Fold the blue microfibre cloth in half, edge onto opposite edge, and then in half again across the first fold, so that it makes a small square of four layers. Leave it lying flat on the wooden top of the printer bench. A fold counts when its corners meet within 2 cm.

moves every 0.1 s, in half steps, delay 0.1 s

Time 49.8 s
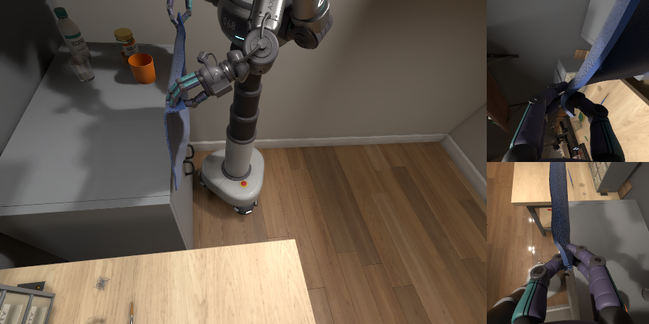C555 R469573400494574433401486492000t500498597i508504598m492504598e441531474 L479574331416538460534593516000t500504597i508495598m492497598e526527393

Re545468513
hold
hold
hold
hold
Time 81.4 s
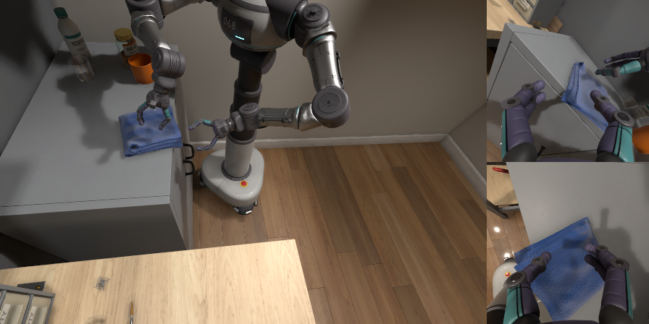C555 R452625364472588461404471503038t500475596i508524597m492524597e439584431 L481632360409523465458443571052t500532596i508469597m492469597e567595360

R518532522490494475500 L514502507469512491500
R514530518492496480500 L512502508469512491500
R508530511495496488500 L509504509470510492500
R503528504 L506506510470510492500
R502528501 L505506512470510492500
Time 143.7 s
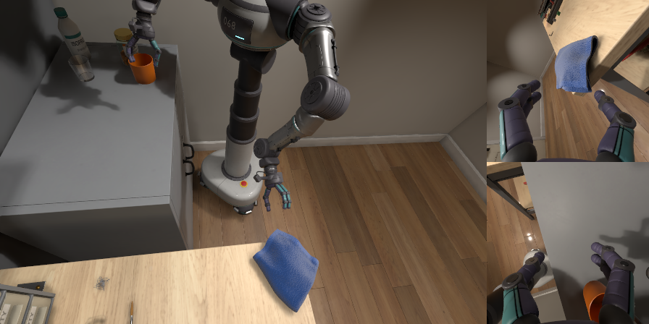C555 R441603402489588454401493509053t500467596i508531597m492532597e422575471 L541650317518536408448582522061t500536596i508464597m492464597e557586356

L506472470501488530500
L506474461501486530500
L506474456503484530500
L507474454503484530500
L507474454501484530500
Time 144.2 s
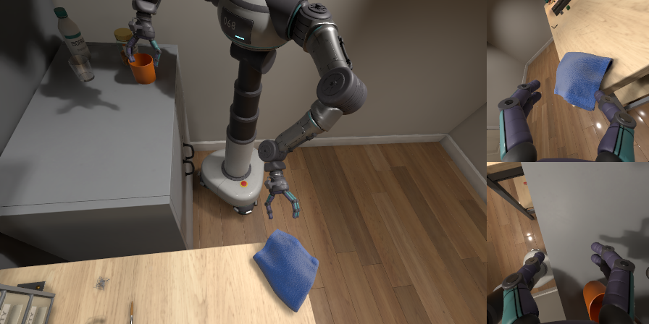C555 R441603402489588454401493509053t500467596i508531597m492532597e422575471 L542643307518543412424563515061t500536596i508464597m492464597e564580356

L507474454502484528500
L507474454504486529500
L509474455501486530500
L509474453501484530500
L508474453502484528500
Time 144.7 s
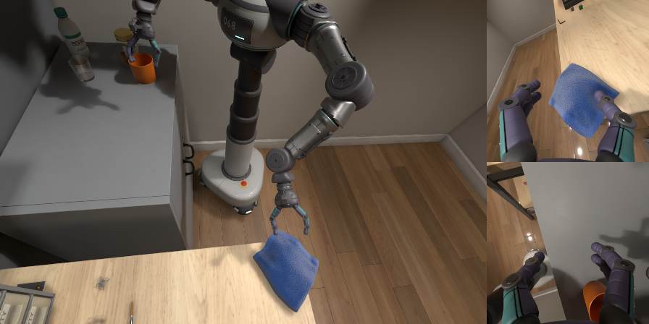C555 R441603402489588454401493509053t500467596i508531597m492532597e422575471 L544636294518550415408540504061t500536596i508464597m492464597e568577357

L507474454502486528500
L507474454504486529500
L509474455504484529500
L507476459502486528500
L502486477501492516500
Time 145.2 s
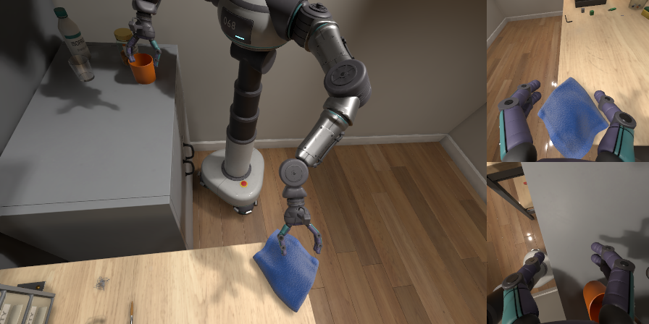C555 R441603402489588454401493509053t500467596i508531597m492532597e422575471 L546629282516557419401514491061t500536596i508464597m492464597e566576356

L501496494
hold
hold
R500502500
R500510500e501510498 L500510500e504514502
R500524500e501524498 L500524500e504530502
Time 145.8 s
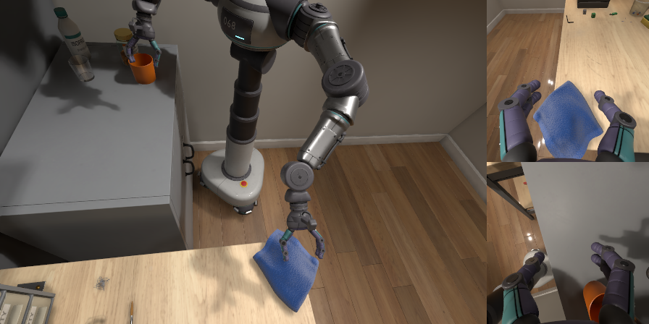C555 R441603402489588454401493509053t500467596i508531597m492532597e422575471 L547629280515557420401510489061t500536596i508464597m492464597e565576356

R502538501e501536498 L500538500e500538500
R502548501e500544500 L500548500e496544500
R499548502e500546500 L500548500e497546501
R499538502e500538500 L502538501e500538500
R500534500e501534498 L500534500e500534500
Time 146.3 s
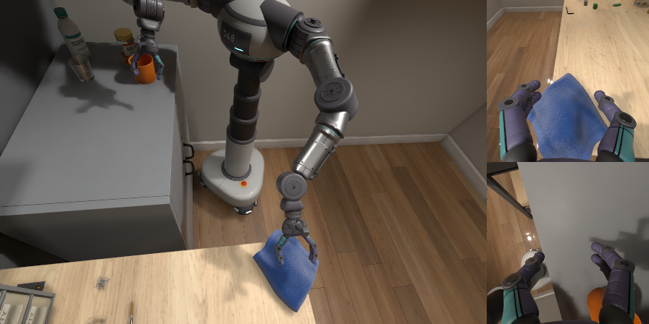C555 R441615402489588454401493509053t500467596i508531597m492532597e422585471 L547640280515558420401510489061t500536596i508464597m492464597e565587356

R500538500e501538498 L500538500e500538500
R500542500e501542498 L500540500e502542501
R500542500e501542498 L500540500e502542501
R502536501e501540498 L502538501e504538502
R502526501e499536497 L500526500e506532501
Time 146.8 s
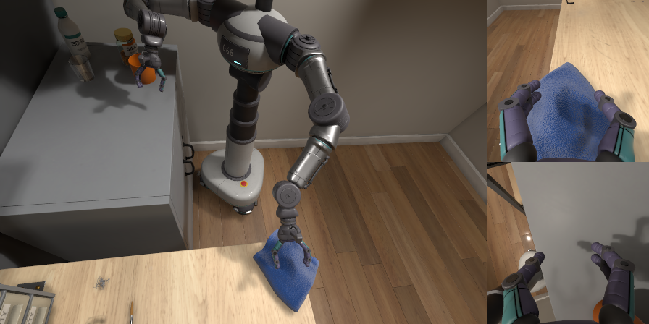C555 R442627402489588454401493509053t500467596i508531597m492532597e422597471 L547652280515557419401510489061t500536596i508464597m492464597e565600356

hold
hold
L500500500
hold
hold
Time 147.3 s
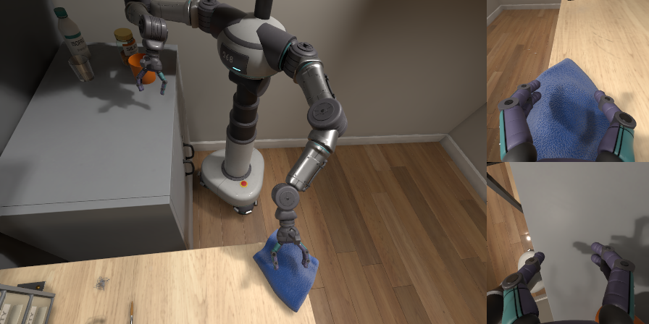C555 R442628402489588454401493509053t500467596i508531597m492532597e422600471 L547653280515557420401510489061t500536596i508464597m492464597e565602356

L501524503
L501544503499500502500
L499544502
L497534501
L500526500
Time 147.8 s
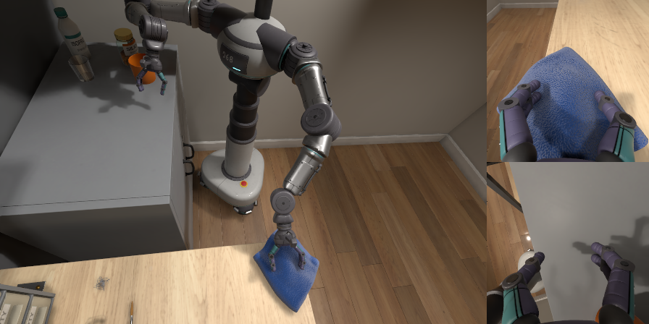C555 R442628402489588454401493509053t500467596i508531597m492532597e422600471 L547661280515557419401509489061t500536596i508464597m492464597e563606356

L500520500
R500500500 L502512501
hold
hold
R500500500 Lt500501500m500498500
L490504497501504498500
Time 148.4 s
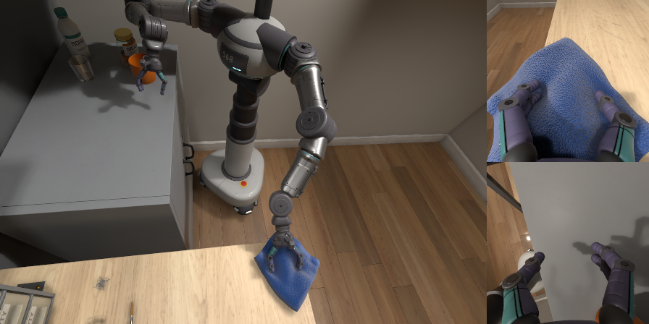C555 R441628402489588454401493509053t500467596i508531597m492532597e422600471 L546664280515557419401509489061t500536596i508464597m492465596e561609356

L472506493502510496500
L458506491501516498500m500500501
L453504492500522500500
L452504494500524500500t500503500m500505502
L453504495502524501500t500504500m500507502
